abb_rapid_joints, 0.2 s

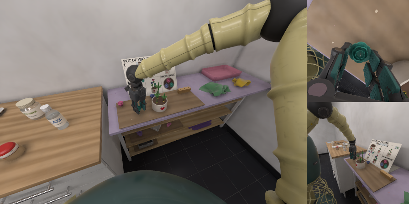R joints 128 2 63 107 125 59 28, 549 218 68, -1 0 -100, 85 -53 -1, 38. Torso joints 522. Camera 132 21 527, 72 18 -67, 25 -97 0
MoveAbsJ [128.0,1.6,62.7,106.9,125.2,59.2,27.6], vmax, fine, tool0;
g_MoveTo 38.2;
Set_torso [522.2];

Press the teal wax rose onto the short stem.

MoveAbsJ [129.8,5.0,65.0,107.5,126.8,63.0,23.8], vmax, fine, tool0;
g_MoveTo 24.1;
